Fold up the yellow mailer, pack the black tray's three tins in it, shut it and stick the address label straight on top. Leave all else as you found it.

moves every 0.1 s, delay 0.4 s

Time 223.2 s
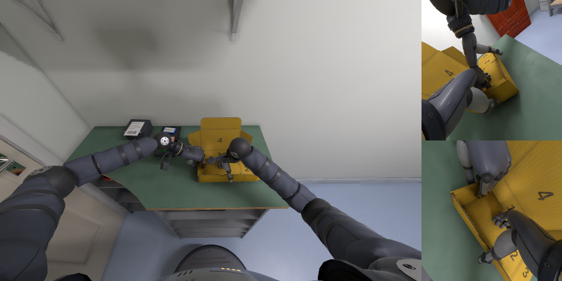C546 R515646333512595472461531587089t515494624i520602624m504595625r488592621l472593608e581618282 L485644339519598502402519498003t516467624i516444623m507454561r490457556l478458551e394587291 E498547

L499515501498500499500
Rt500498500i502497501m500504500 L498511501498500497500
L498507501498500495500
Ri502496502m499505500 L498504501499500494500
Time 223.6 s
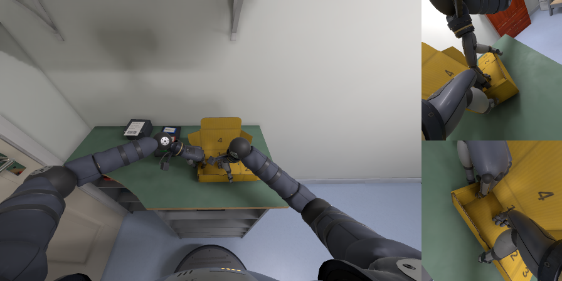C546 R515646333512595472461530587089t515495624i519602624m504597625r488599622l472600605e581618282 L486644340518598503402519498003t516467624i516445623m507454561r490457556l478458551e395587291 E498547

Rm499506500 L497502501499499491500
Rt499501500i502497501m499506500 L497501501499499489500
Rt499502500i502497501m499506500 L498500501499500488500
Rm499507500 L498498501500500487500
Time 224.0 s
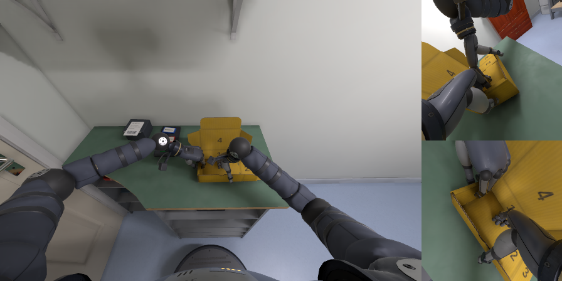C547 R515645333512595472461530587091t516493624i520601625m505597625r488600622l472600605e581618282 L485643339523597502403523498003t515467624i516444624m507453562r490457556l478458551e393588289 E498547

L498498501500500487500
Ri503497500 L498497501500500488500
Rm499508500 L499496501500500492500
Rt499501501m499508500
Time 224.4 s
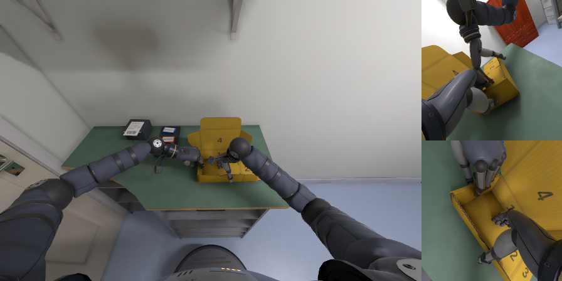C547 R515645333512595472461530587090t515494624i520600626m504598625r488600622l472600605e581618281 L484643338538593502407538497001t515466624i517447623m507454563r490457556l478458551e392593284 E498547

Ri502497501m499508500
hold
Rt499505501m499508500
Rt499506501i502496501
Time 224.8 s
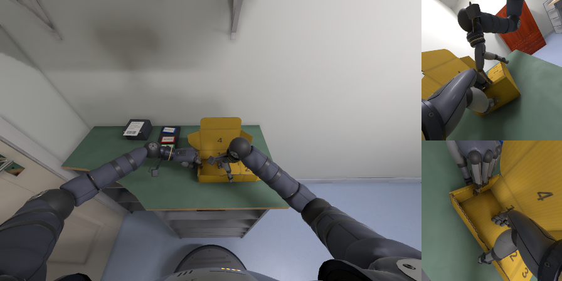C547 R515645332512595472461530587091t515493624i521600625m504598625r488600622l472600605e581617281 L484643338549587502413549497001t515466624i517446623m507454562r490457556l478458551e392599279 E498547

Rt499506501
Rt499505501m499508501
Ri502496501m498509501
hold
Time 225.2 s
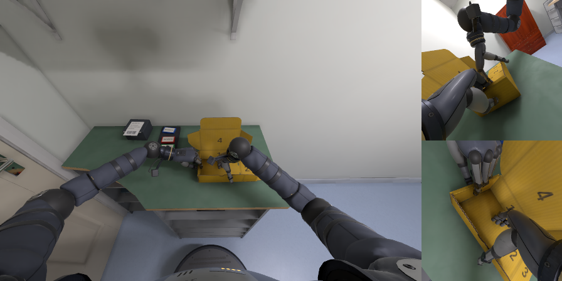C547 R515645332512595472461531587094t515491624i521601625m504599625r488600622l472600605e581617281 L484643338549587502413549497001t515466624i517446623m507455562r490457556l478458551e392599279 E498547

L500497501500501500500
Rt499504501 L501499501499501505500e498490507
Rm499510501 L501500501499500509500
L501502501499500512500
Ri500498501 L501505501499500513500
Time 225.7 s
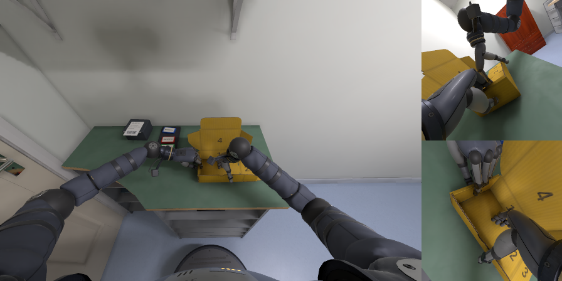C547 R515645332512595472461530587091t515493624i522599625m504599625r488600622l472600605e581617281 L484643338549587502413549497001t515466624i517446623m507455562r490457556l478458551e392599279 E498547

L501508501499500513500
Ri499500500m500510500 L501512501499500512500
Rt501502500 L501516501499500511500
Rt501501500i499501500 L501518501498501509500
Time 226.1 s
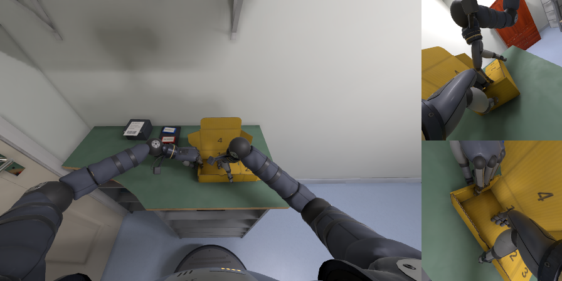C547 R515645333513595472461531587089t514495625i523598626m503599625r488600622l472600605e581617281 L485643339538593502408538498000t515465624i517446623m507455561r490457556l478458551e392593284 E498547

Ri499501500m501509501 L500519501498501506500
Rt501498499i499501499
Rt500497500
Ri499501499 L499518501497500502500
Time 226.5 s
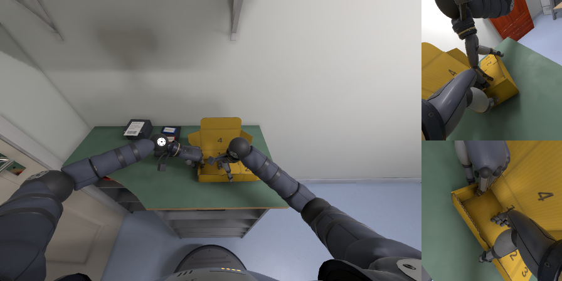C546 R515645333513595472461531587088t514496625i522598626m503601625r488600622l472600605e581618282 L485643340523597503403523497000t516465624i517446623m507455559r490457556l478458551e393588289 E498547

Rm502508502
Ri500501500
L499520501
L499524501
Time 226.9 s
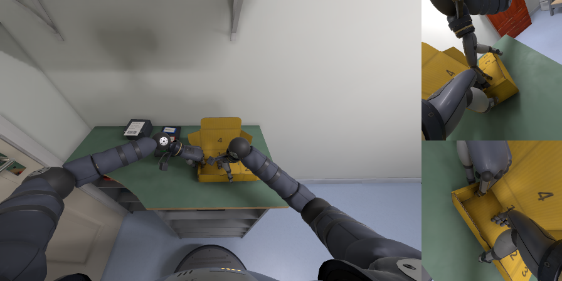C546 R515645333513595472461530587090t515495625i521599626m503601625r488600622l472600605e581618283 L485643340519598503402519498000t516465624i517447623m507455558r490457556l478458551e394587291 E498547

Rt500501499 L499527501
Rm502507501
hold
Rt500499500m502506501
hold
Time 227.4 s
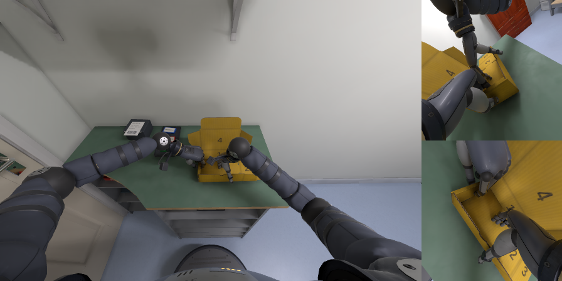C546 R515645333513595473461530587092t515493625i521600625m504601626r488600622l472600605e581618283 L485643340519598503402519498000t516465624i517447623m507455558r490457556l478458551e394587291 E498547

Rt500496500i500503500m502509500r500504500l500502499 L499525501e504504501
Rm502510500 L499518501
Rl500502499 L499511501
Rm502511500 L499503501497500502500
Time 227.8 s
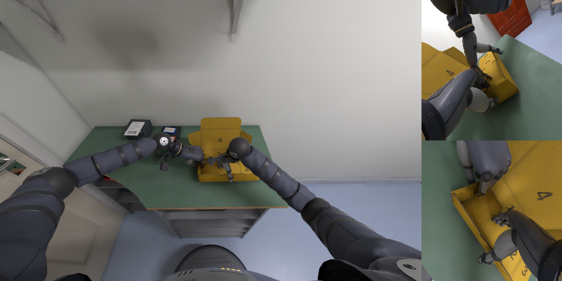C546 R515645334513595473461530587092t515494624i521600625m504601626r488600622l472600605e581618283 L485643340519598504402519498000t516465624i517447623m507455558r490457556l478458551e394587291 E498547

L499498501
Rm501514500 L499497501
hold
Rm500516499
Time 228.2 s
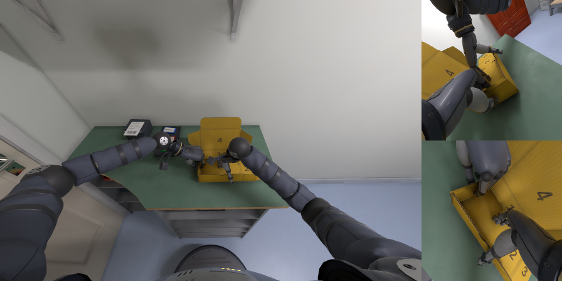C546 R515645333513595473461530587096t515490624i521603625m505600625r487604622l472602604e581617282 L485643339518598502402518497000t516465624i517447623m507455559r490457556l478458551e394586291 E498547

Rt500501500m500517499
Rm500518499
hold
Rm500519498
Rm500520498
Rm499521498 L499498501499500498500t504470486i504521488
L498499501500500492500t504474489i504518491
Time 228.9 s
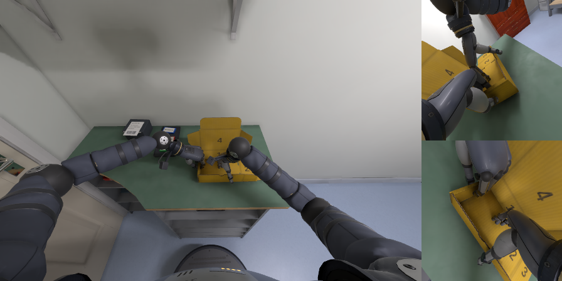C547 R515645332513595472461531587095t515491624i521603625m505599625r487604622l472602603e580617281 L484643338517599501402517497000t515465624i517446623m507455561r490457556l478458551e393585290 E498547

L497499501500500488500t503476490i503516492
Rm499521497 L498500501500500492500t503477491i503514493
Rm499522497 L499500502t503479492i503514494
Rm500522497 Lt503480493i501513494
hold
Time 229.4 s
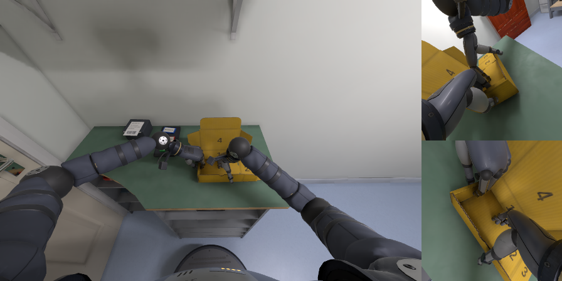C547 R515645332513595472461531587095t515491624i521603625m504600625r487604622l472602603e580617281 L484643338522598501402522497000t515465624i517446623m507454562r490457556l478458551e393587289 E498547

Rm500522497 Lt502481493
Lt503481493i503512494
Rm500523496
Lt503482493i502512494
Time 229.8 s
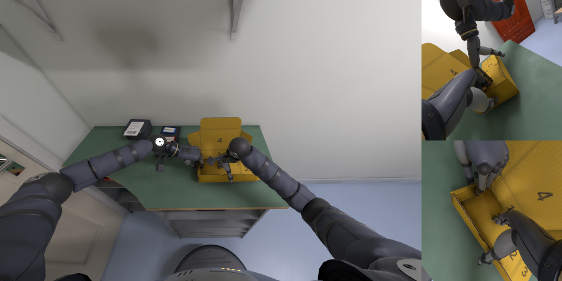C547 R515645332513595472461531587096t515491624i521603625m504600625r487604622l472602603e581617282 L484643339528596501404528497000t515465624i518445624m507454562r490457556l478458551e392590287 E498547

L499500501499500497500t503483494i501512495
Rm500523496 L498499501499500491500i501511495
L497499501500500486500t503484494
Rm499524496 L497498501500500483500
L497498502500500485500i502511496
L499497502500500491500t503485495
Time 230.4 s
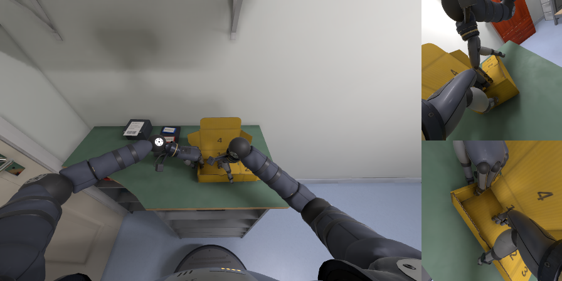C547 R515645332513595472461531587096t515491624i521603625m504601625r487604622l472602603e580617282 L484643339531595501405531497001t515465624i517445623m507454562r490457556l478458551e392590287 E498547

hold
hold
L501499501500500506500e497489507
L502500501500500513500t503481493i501514493
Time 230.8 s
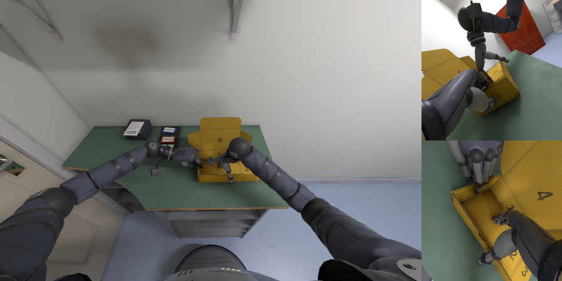C547 R515645332513595472461531587096t515491624i521603625m504601625r487604622l472602603e581617282 L484643338550587501413550497001t515465624i517443624m507455562r490457556l478458551e392598280 E498547

Rm500525495 L502501501499500515500t504481493i502515493
L503502502499500516500t504479493i502516493
L502504502499500517500
L502506501499500517500
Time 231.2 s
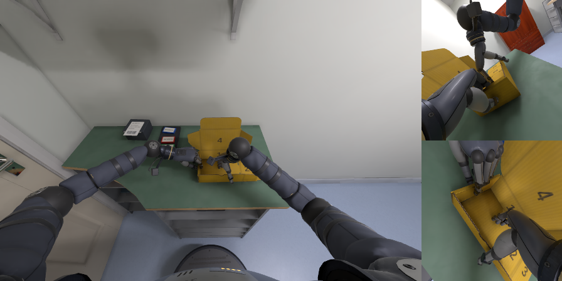C547 R515645332513595472461531587096t515491624i521603625m504601625r487604622l472602603e581617282 L484643339544590502411545497001t515465624i517444624m507455562r490457556l478458551e392597281 E498547

L502509501499500517500e509480519
L501512501499500516500
Rm500523496 L500515501498500514500
L499518501498500512500
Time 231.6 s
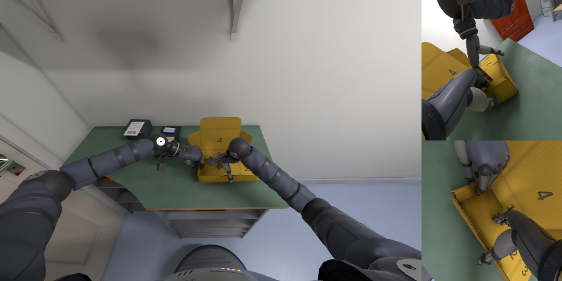C546 R515645332513595472461531587096t515491624i521603625m504602625r487604622l472602603e581618282 L484643339525597501403525497000t515464624i516445623m507455562r490457556l478458551e392588288 E498547

Rm500522496 L498521500498501510500t502480492i502514495
L497523500498501507500
Rm500521497 L496523500498500505500
hold
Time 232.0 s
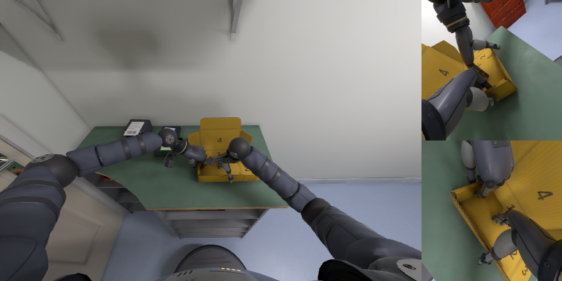C546 R515645333513595472461531587096t515491624i521603625m504603624r487604622l472602603e580618282 L484644339502600501400502496000t515464624i516445623m507455561r490457556l478458551e396581296 E498547

Rm500520497
Rm501519497
Rm501519498
hold
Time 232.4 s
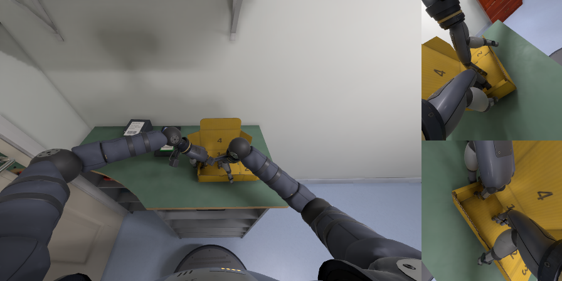C546 R515645333513595472461531587096t515491624i521603625m504604624r487604622l472602603e580618283 L484644340494600502400494496000t515464624i516445623m507454559r490457556l478458551e399579299 E498547

Rm501518498
hold
hold
L497515501498501500500
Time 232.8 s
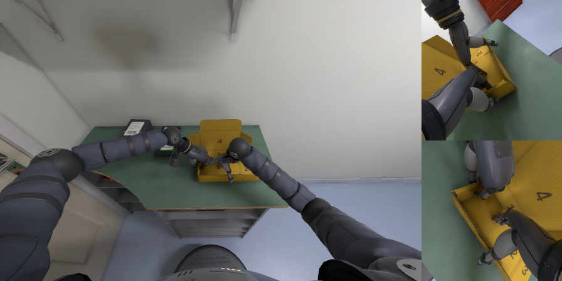C546 R515645333513595473461530587096t515491624i521603625m504603625r487604622l472602603e580618283 L484644340494600502400494496000t515464624i516445623m507454559r490457556l478458551e399578300 E498547

L498509501498501498500
Rm500518498 L499504502498500496500
L500501502498500496500t502485495i502511496
L500499502499500495500t501495499i501504499m499500500
L500496502500500493500t500501500i500500499m500500499
Rm500521497 L499489500500500492500t500501500i500499500
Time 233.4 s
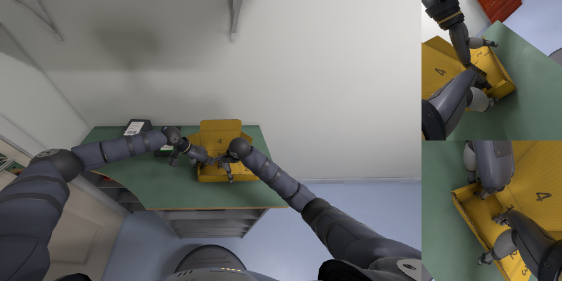C546 R515645333513595473461530587096t515491624i521603625m504602625r487604622l472602603e580618282 L484644339495600501400495497000t514464624i516445624m507454560r490457556l478458551e399579299 E498547

L497481497500500491500t500502499i499497500
Rm500521497 L494474495500500490500t500502499i499496500e481493488
L488471496500499489500t500511500i499488501m500502503r500501502l500501503
Rm500521497 L470477505500498486500t501517500i499482501m500500505r500502506
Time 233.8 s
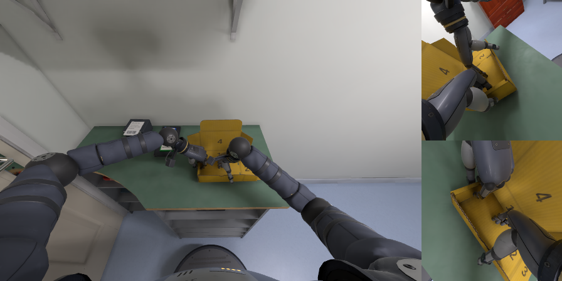C547 R515645332513595472461530587096t515491624i521603625m504601625r487604622l472602603e581617282 L485643338501600500400501497001t514465624i516444624m506455561r490457556l478458551e396580296 E498547

L454487514500497483500m500501509r500500505l501502506
Rm500522496 L445495520500496481500t501508500i500491500m500501509r500501503
L447500524501495480500m500501507r500500502l500500503
Rm500522496 L461504535501495480500m500500504r500500502l500500502e502519489
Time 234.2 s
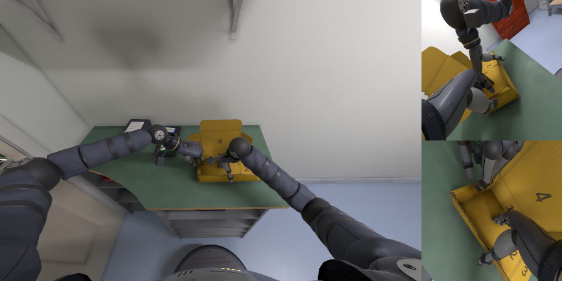C546 R515645333513595472461530587096t515491624i521603625m504601625r487604622l472602603e580617282 L482631336517599502402517496008t514470624i515438624m507455561r490458557l478459552e388578290 E498547

L479506547501496480500r500500502e520522510
L496509555502496481500r500500502
L508511553502497483500r500500502l501500501e548528529
L519510532502499486500r500500502e543525521
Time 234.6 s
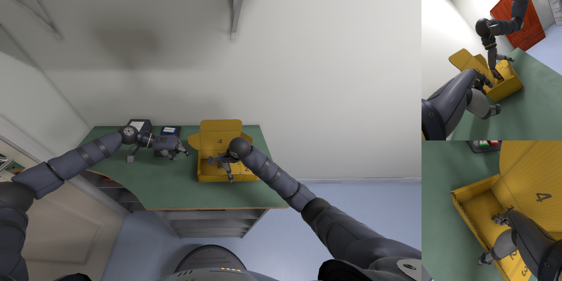C546 R515645333513595472461531587096t515491624i521603625m504602625r487604622l472602603e581617282 L463626342543590505410543491029t515484624i515423625m507457572r490459562l478461557e379584276 E498547

L526508509501501489500m499500501r500501501e531523506
L523505492501502492500r500501501e513519495
L517504483500503495500e500514488
L509503477500504498500
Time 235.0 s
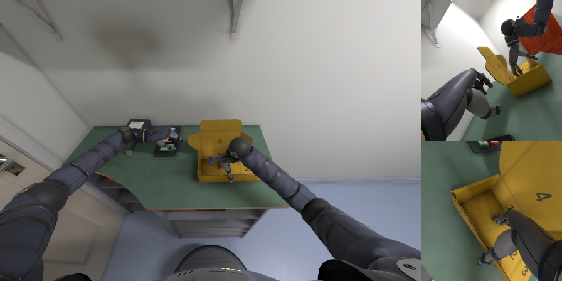C546 R515645332513595472461531587096t515491624i521603625m504602625r487604622l472602603e581617282 L458627360564576510425565489030t515484624i515422625m507457574r490459564l478461559e392594284 E498547

L505504474500504500500
L509505474499504500500
L515505477499504500500
L519504484i501498501
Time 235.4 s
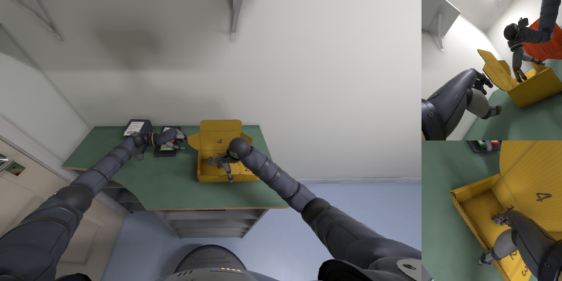C546 R515645333513595472461531587096t515491624i521603625m504602625r487604622l472602603e580618282 L468629362575565510435576492030t515484624i515422625m506457574r490460566l479461559e399603284 E498547

L518503491
L515503496e501501500
L511502500
Rm500521497 L507502502i500498500
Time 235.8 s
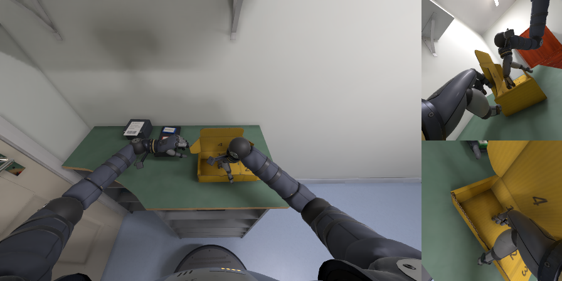C547 R515645332513595472461531587096t515491624i521603625m504602625r487604622l472602603e581617282 L473630349576565506435576495029t515484624i514423625m506457574r490460566l479461559e395605276 E498547

hold
L500503503
R502513499494499498500 L495502503
R501505500494498498500 L485501502500500501500i500498500
